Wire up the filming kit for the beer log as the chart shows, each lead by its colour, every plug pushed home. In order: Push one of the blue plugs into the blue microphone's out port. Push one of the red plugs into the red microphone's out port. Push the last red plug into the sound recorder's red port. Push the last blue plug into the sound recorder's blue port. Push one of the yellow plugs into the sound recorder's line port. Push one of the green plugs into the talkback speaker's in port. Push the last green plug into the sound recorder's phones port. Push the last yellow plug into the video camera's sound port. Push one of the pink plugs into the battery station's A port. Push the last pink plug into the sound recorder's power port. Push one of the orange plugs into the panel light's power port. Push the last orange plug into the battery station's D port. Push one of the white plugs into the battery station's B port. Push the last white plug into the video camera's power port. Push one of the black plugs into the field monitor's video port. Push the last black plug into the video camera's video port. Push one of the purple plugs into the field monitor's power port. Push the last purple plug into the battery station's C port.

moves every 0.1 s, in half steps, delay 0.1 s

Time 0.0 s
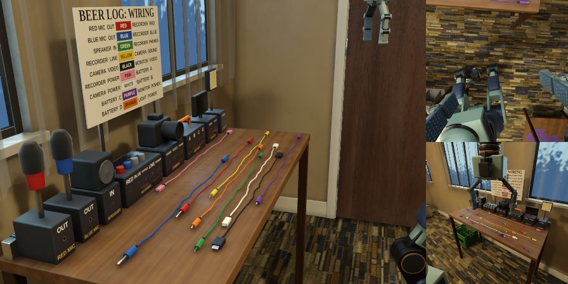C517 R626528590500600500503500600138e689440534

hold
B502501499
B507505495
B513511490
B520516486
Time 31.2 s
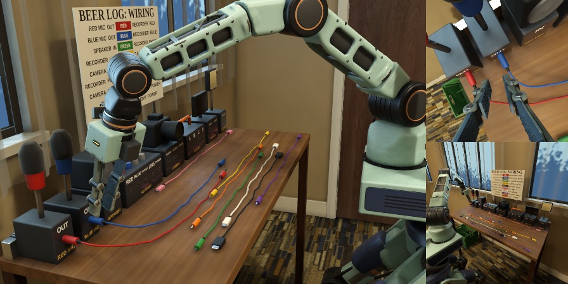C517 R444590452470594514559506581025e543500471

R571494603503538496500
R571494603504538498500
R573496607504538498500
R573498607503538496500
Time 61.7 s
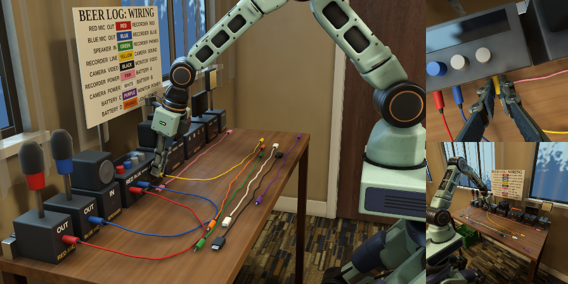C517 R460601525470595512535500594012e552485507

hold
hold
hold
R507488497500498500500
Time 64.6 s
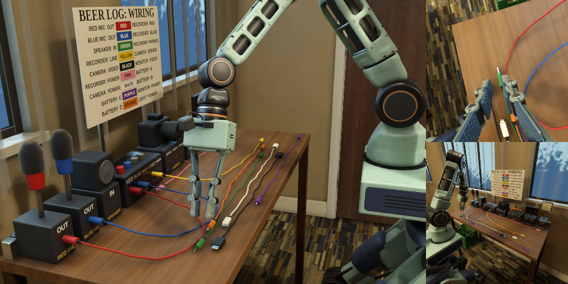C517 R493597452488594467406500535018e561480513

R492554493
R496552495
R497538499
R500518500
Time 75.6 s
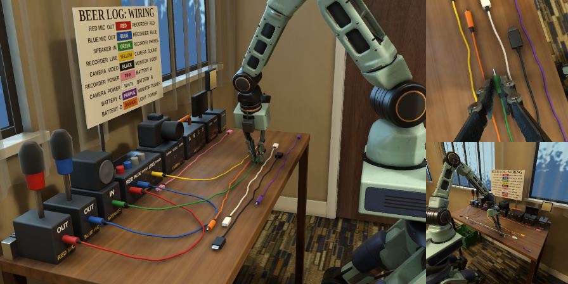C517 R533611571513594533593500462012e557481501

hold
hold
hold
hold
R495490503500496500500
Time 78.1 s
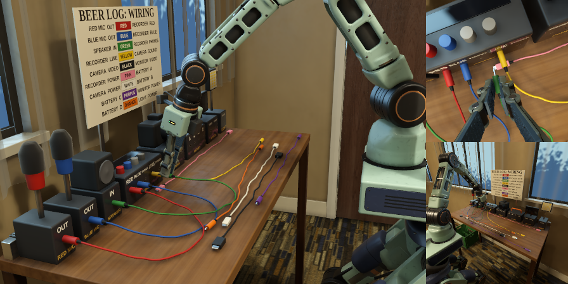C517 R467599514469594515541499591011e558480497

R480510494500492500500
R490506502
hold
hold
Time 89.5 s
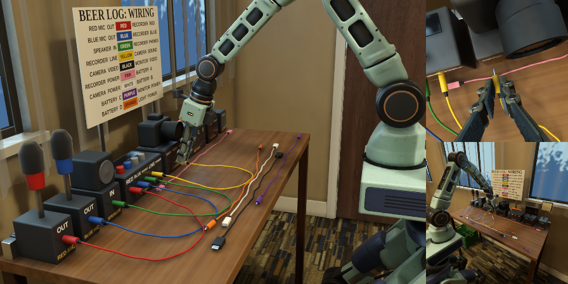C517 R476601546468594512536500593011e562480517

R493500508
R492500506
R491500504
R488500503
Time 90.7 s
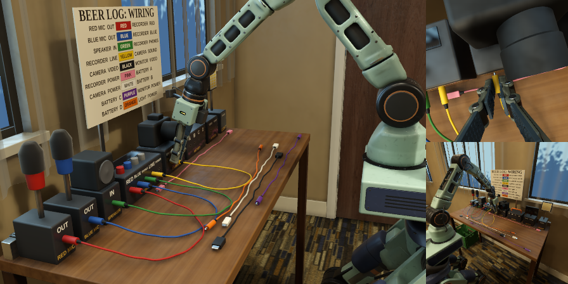C517 R471601548470595511536500593011e558483519

R474498510
R478498510
R472498511503500505500
R498500501502500504500
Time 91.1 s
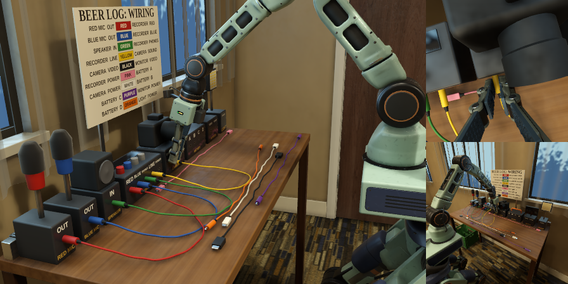C517 R470602549471595511536500593011e556484519

hold
hold
hold
hold
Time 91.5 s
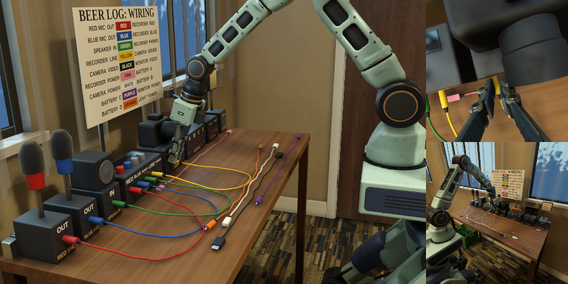C517 R470602549470595511536500593011e557484519

hold
R500498500502500504511
hold
hold
R500500500
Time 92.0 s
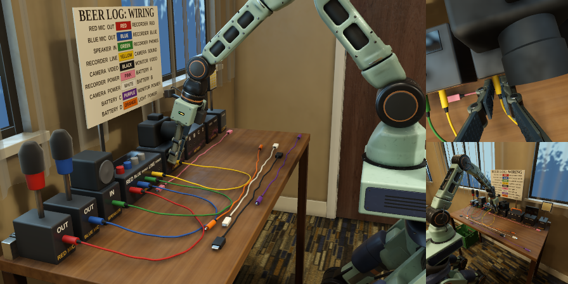C517 R470601549468594512536500593019e558483519

hold
hold
R506490499500502500500
R517478499500506500505
R529466506500516500500
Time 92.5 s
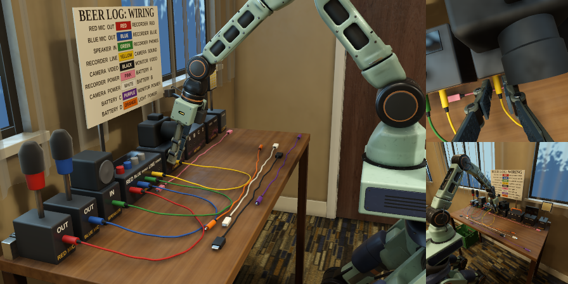C517 R470601549469594512536500593022e558483518

R542460522500524500500
R556462548502534499500
R565468575502544499500
R565480595500548500500
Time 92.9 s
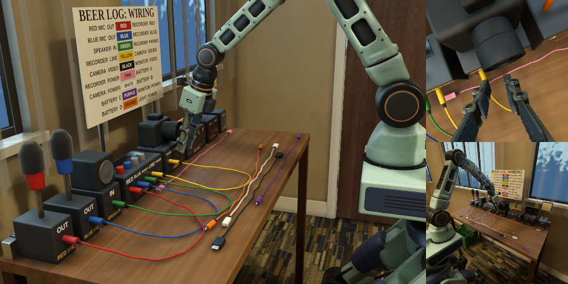C517 R479592554471594518553500585027e565477514

R566490610500550500500
R566494615500550500500
R563494614502548499500
R559496614501548497500
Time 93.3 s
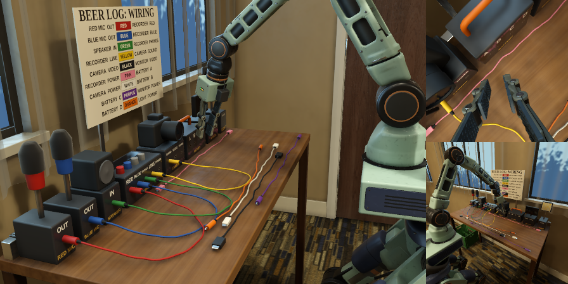C517 R494589577479594527580501560027e568476516

R551500617502548499500
R543506619502548499500
R536512622502548499500
R528516624502546499500
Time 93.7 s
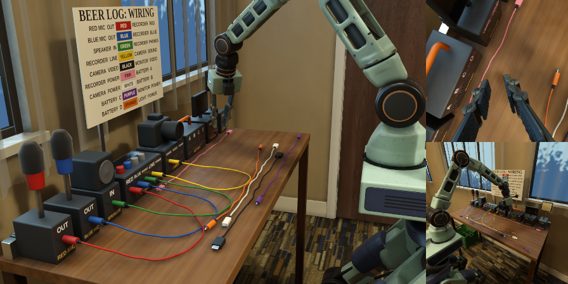C517 R505589603491594533596500527027e562481523

R524516624502544499500
R523518627503544501500
R524520624501544502500
R522516611501540502500
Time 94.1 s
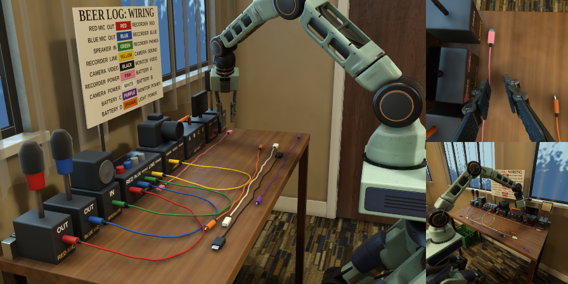C517 R511593630504594534600499492027e552496538

R517512592503532501500
R510508562503520501500
R506506539503512501500
R501502520503506501500
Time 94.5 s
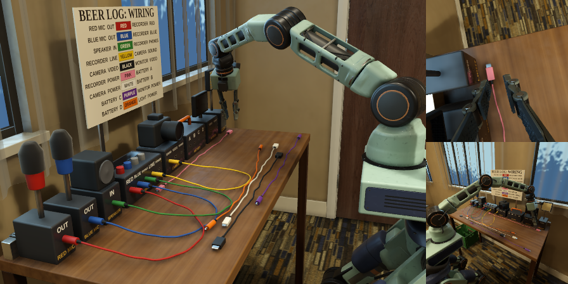C517 R515596651512594531594499467027e550515554

hold
hold
R500498500
hold
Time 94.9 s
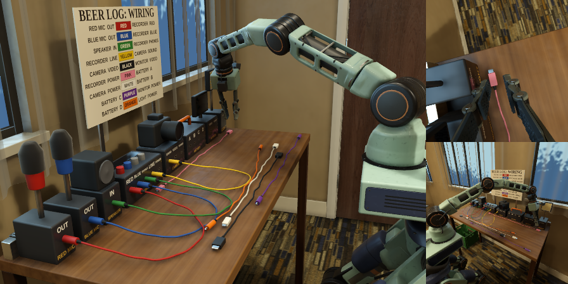C517 R515596653513594532593499464027e550518556

hold
R494510496491500504487
R489520492482500509500
R489532492475500512500
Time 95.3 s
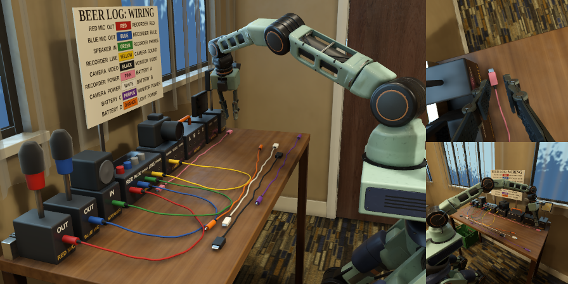C517 R514596653511595530593500464025e550519557

R483536488472500516500
R486540489474500515500
R490540494478500510500
R494540496487500506500
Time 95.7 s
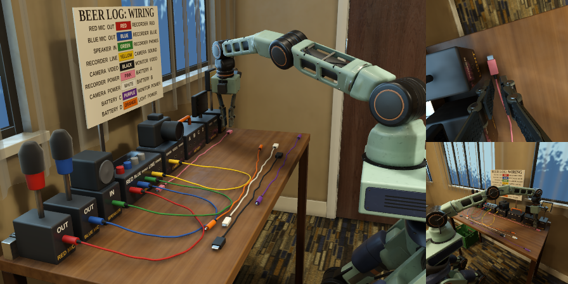C517 R511604651502599511593502464014e556531568

R500538500
R497518499
hold
R501502502
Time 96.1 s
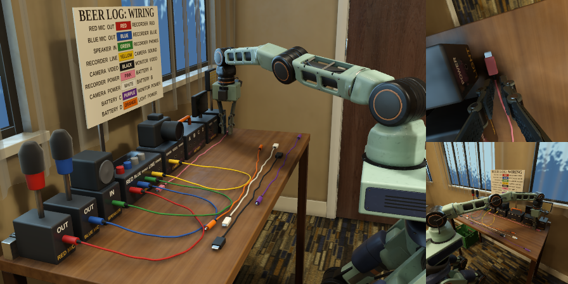C517 R511610650500600506593502464014e558542572

hold
hold
R500504500
R500506500
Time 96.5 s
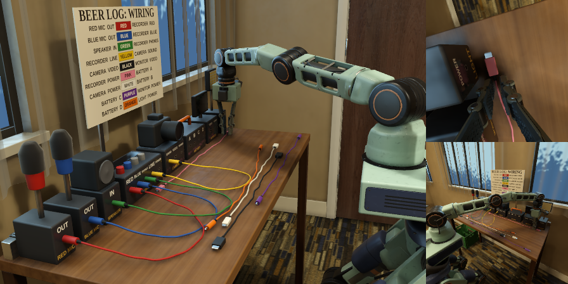C517 R511611651500600506593503464014e558542572

R500506500
R500506500
R500508500
R500500500
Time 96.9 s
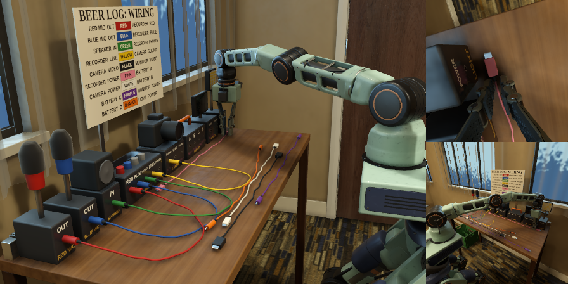C517 R511612651500600506593503464014e558542572

hold
hold
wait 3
R500500500500500500486
hold
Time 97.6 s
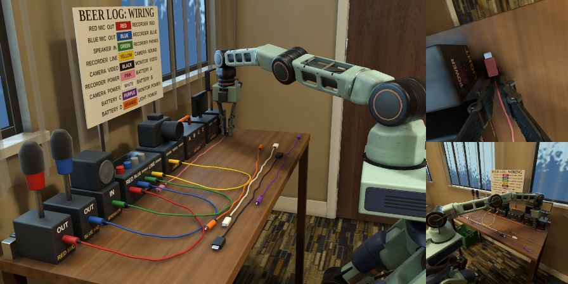C517 R511612650500600506593502464014e558542572

R500502500
hold
hold
hold
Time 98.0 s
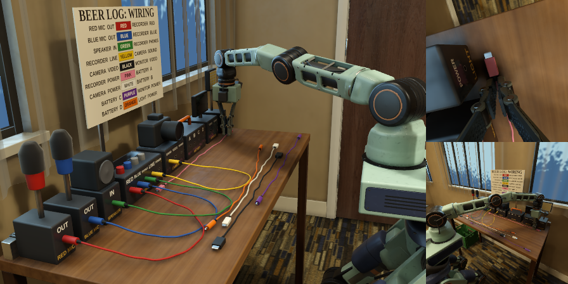C517 R511612650500600506593503464005e558541572

hold
hold
R511500495
R523498491499498498500
R530498488498498496500
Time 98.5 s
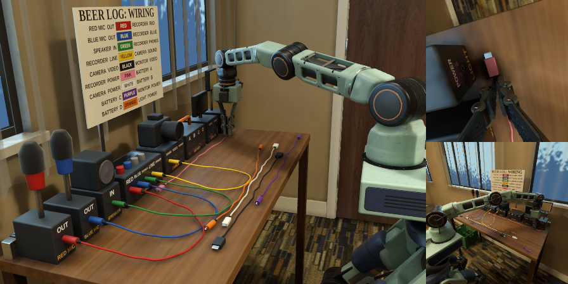C517 R512612650500600506593502464005e557538571

R528498489498500496521
R518498491
hold
hold
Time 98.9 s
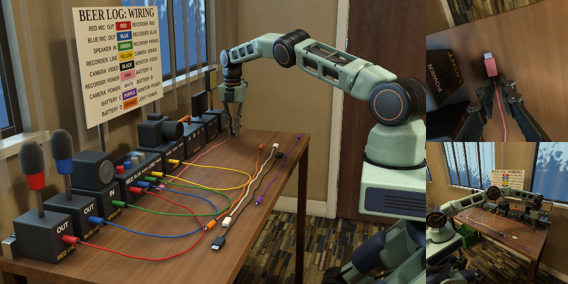C517 R517611648501600505594500465021e557529568

hold
hold
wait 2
R504490498
R510478498
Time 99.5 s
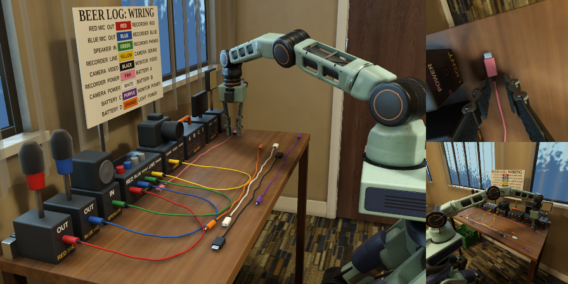C517 R517611648502600505594500465027e557529568

R513462496504500498500
R516452497507500497500
R512446501514500493500
R509450509522500490500
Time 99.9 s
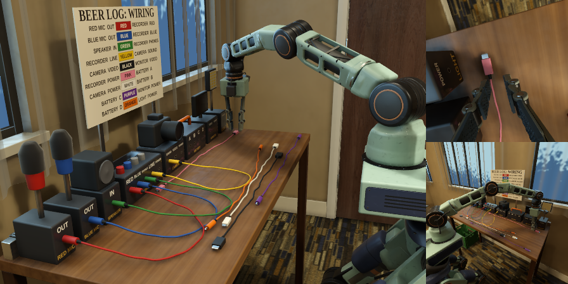C517 R520604647502600508594500465027e558521565

R496466515526500490500
R488480517528500489500
R489492514522500490500
R491496509514500493500
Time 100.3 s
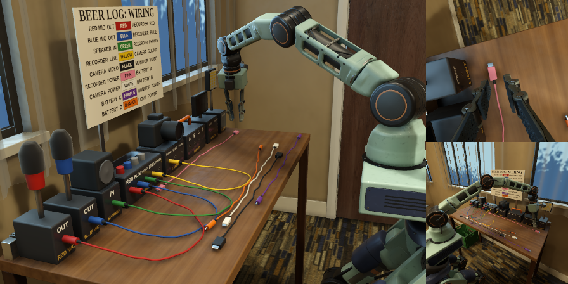C517 R520596650510596526594500465027e553513556

R496500506
hold
hold
hold
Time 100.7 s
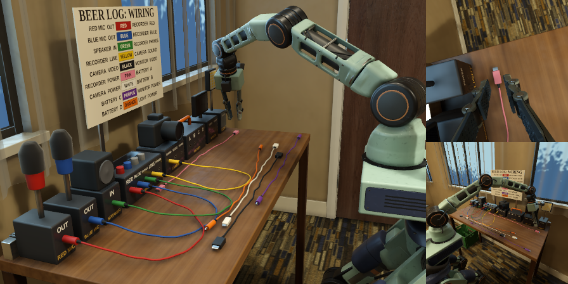C517 R518596651513594532594499465027e551513554

R500514504500502500500
R500532509500504500500
R502552513500506500500
R502558513501506502500
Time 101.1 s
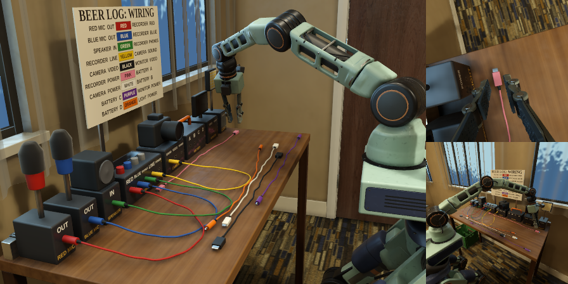C517 R519601652513594531593499463027e550515555

R502554508501504502500
R500538504
R501520502
hold
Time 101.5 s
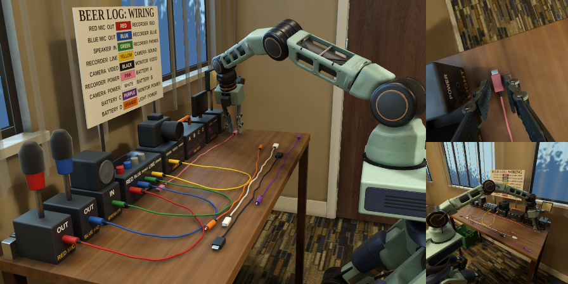C517 R519611654513594531592500460027e549522558

R500500500
hold
R500500500500500500473
hold
R500500500
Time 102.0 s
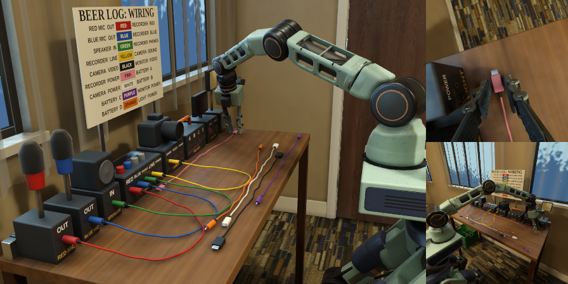C517 R519611654513594531592500460025e549522558

hold
hold
hold
hold
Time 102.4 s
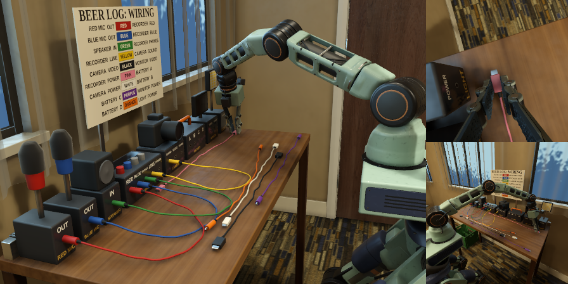C517 R519611654513594531592500460016e549522558

hold
R500488500
R503476501
R509460505
R521450512500498500500
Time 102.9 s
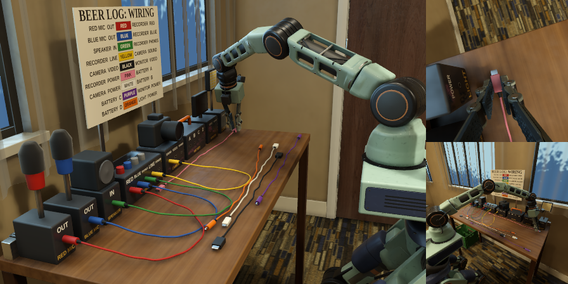C517 R519608654513594531592500460016e549521557

R540446523500494500500
R558454534500490500500
R580468548502486499500
R599482559502484499500
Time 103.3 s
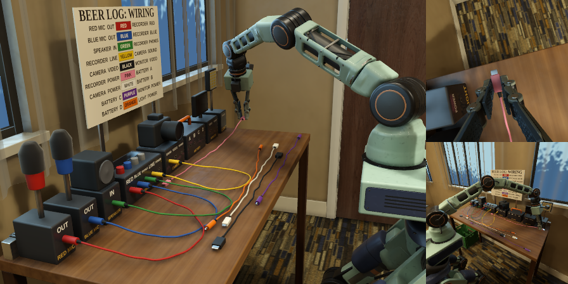C517 R529597660511594533594500466016e555514559

R611494565503482501500
R614498567503480501500
R610498563503480501500
R601496558503480501500
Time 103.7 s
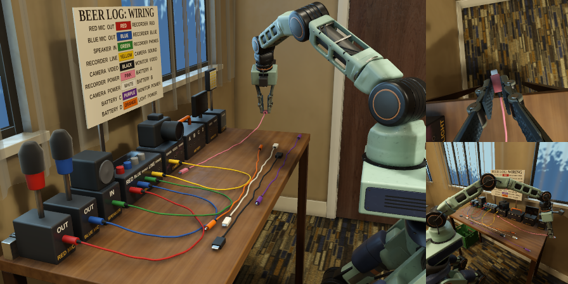C517 R554596674506593535598501480016e568510566

R570496540502476499500
R533496518502472499500
R486494489502466499500
R450494464499460498500
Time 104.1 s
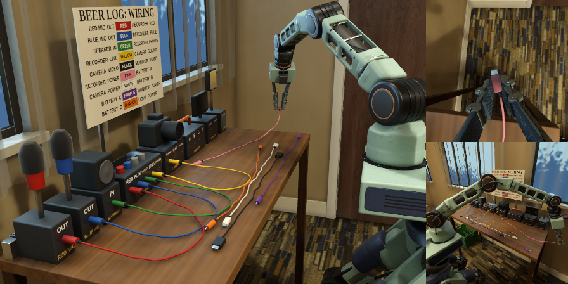C517 R565595681499593537600501500016e581510572

R418492444496454497500
R397492432495452498500
R388494423495450498500
R391496421497452499500
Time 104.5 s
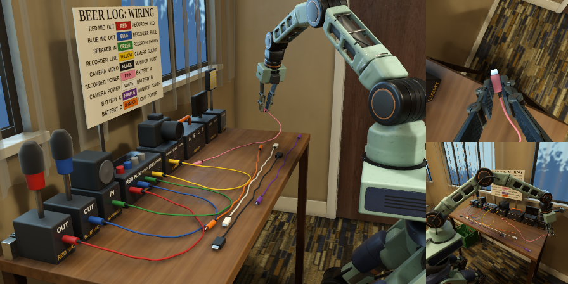C517 R546593668488594533594500535016e580502567

R401496412497456499500
R412498404496462500500
R427502398497468499500
R437506391498472501500
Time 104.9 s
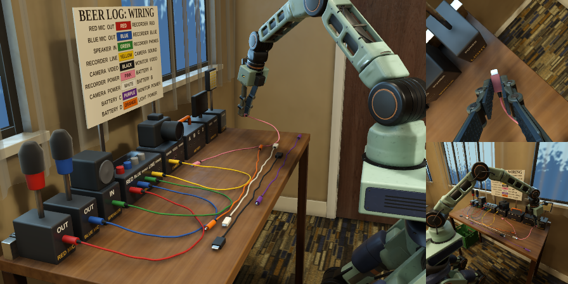C517 R526593648479594526578500563016e577495559

R441506382498474501500
R446508377497476499500
R445508375497476499500
R446508377498476501500
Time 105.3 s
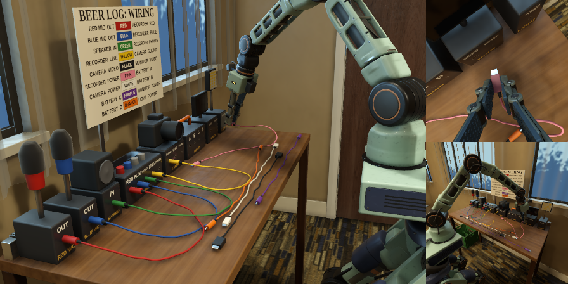C517 R513594622475594522564500577016e576486548

R445508375498476501500
R447510379497476499500
R445512389497476499500
R445514409499478498500
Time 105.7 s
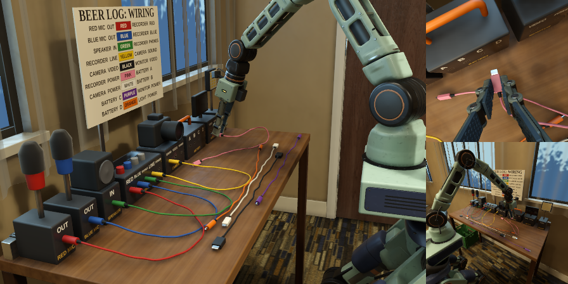C517 R501596595471594516549500587016e575481538

R449516431500482500500
R455516453498486501500
R468514475498488501500
R479510492
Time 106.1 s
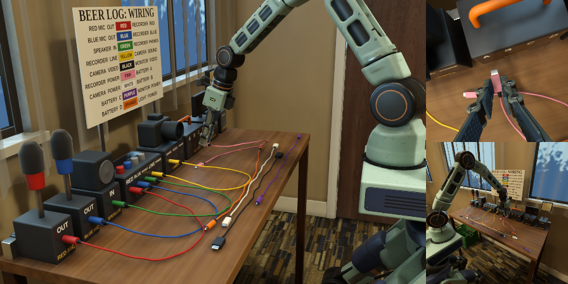C517 R491600581470595512537500593016e570481534

R488504499
R496502500500498500500
hold
hold
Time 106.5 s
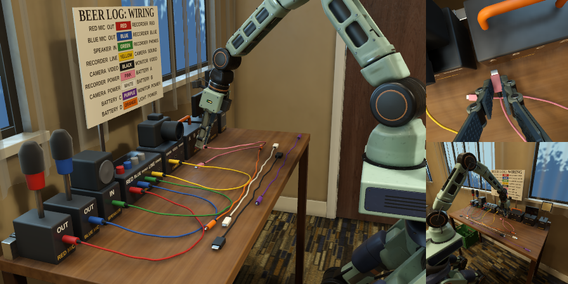C517 R489601581470595511535500594016e568483535

R501500502
R498500505
R495500509
R495502509
R494500510
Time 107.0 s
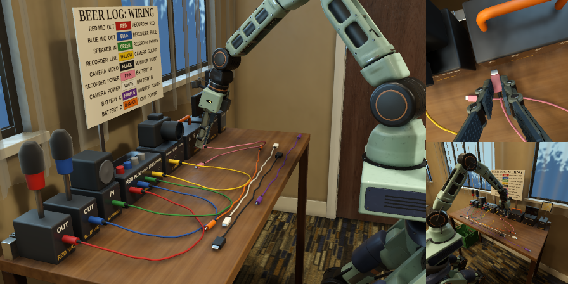C517 R488601582470595511535500594016e568483536

R492500506
R491500504
R488500503
R489500505
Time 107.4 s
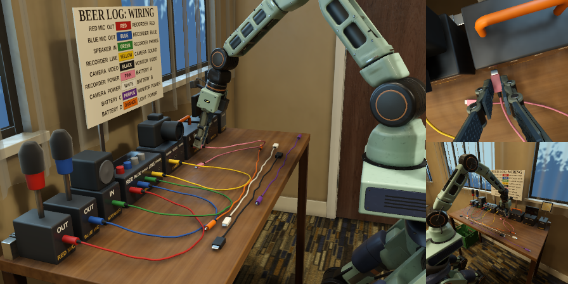C517 R487601583470595511535500594016e567484537

R488500503
R487500504
R484500508
R480500509
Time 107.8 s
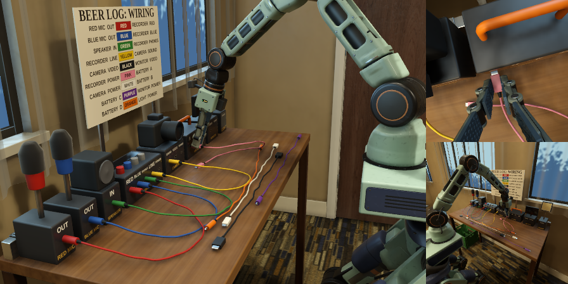C517 R485601584470595511535500594016e566485537

R479502508
R476502509
R477500509
R474502510
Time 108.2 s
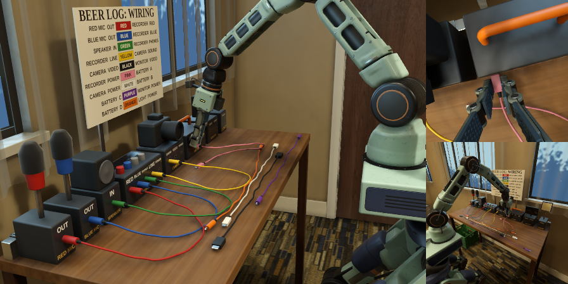C517 R484601584471595510535500594016e564487538

R498502501502500504500
hold
hold
hold
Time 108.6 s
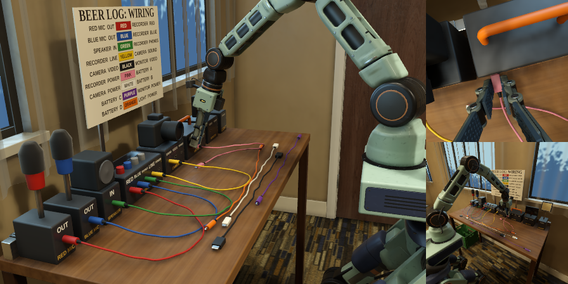C517 R484601584470595511535500594016e565486538

hold
hold
R500500500
hold
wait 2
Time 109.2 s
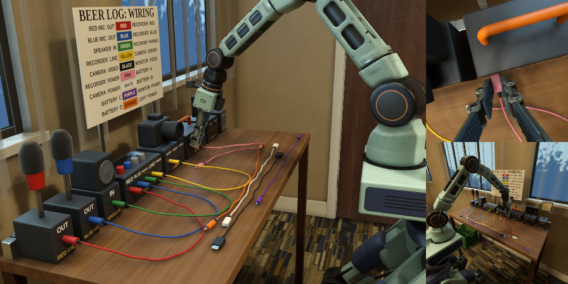C517 R484601584470595511535500594016e565486538

R500500500500500500511
hold
hold
hold
hold
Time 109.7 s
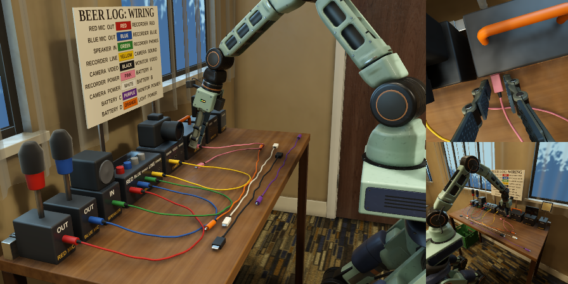C517 R484601584470595511535500594027e565486538

hold
R505490497501498502500
R513478496501494502497
R522466490501486502500
R528460484501476502500
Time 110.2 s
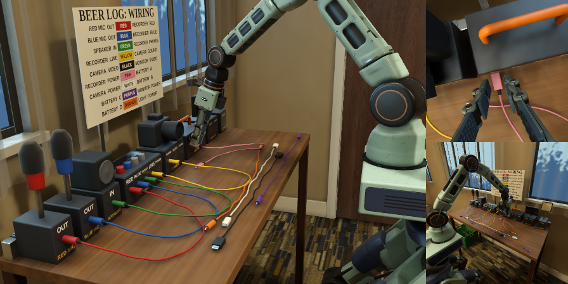C517 R485599584469595511533500594025e567484537

R532460478498464501500
R529466473498452501500
R524480471498444501500
R518488472498440501500
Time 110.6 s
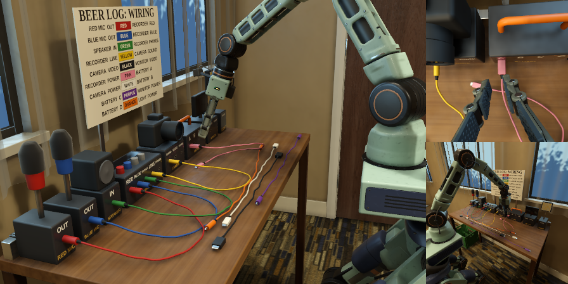C517 R492591579467594502507500600024e578479538

R510500475498438501500
R500508478499438503500
R492518479499438503500
R485524483500440500500
